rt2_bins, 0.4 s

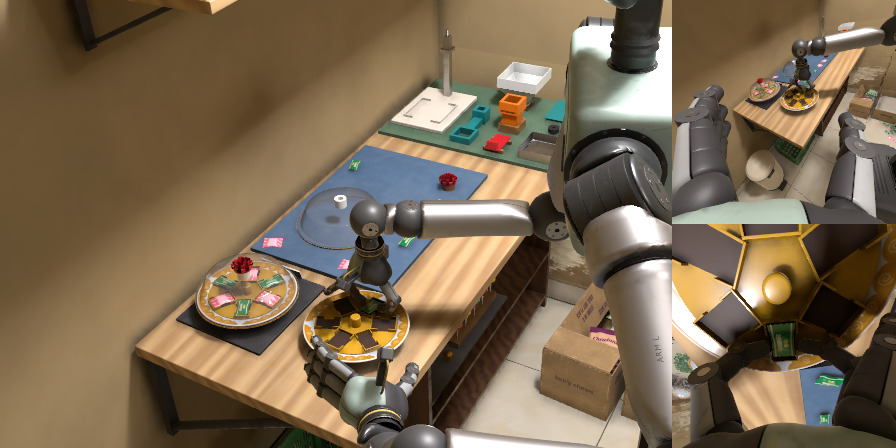R 502 -170 41, 4 -3 -100, 91 -41 5, 31, tips 0 -25 129, 23 101 131, 0 23 131, -23 101 131. L 403 310 351, 34 -91 -22, -91 -26 -32, 126, tips 0 76 145, 23 -74 147, 0 -74 147, -23 -74 147. Camera 170 1180 1230, 23 -79 -57, -97 -22 -8

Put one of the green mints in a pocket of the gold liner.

0 129 130 127 128 128 126 199 128 130 128 128 128 127 128 126 128 128 128 127 128 128 128 128 128 128 0 128 128 128 128 128 128 128 128 128 128 128 128
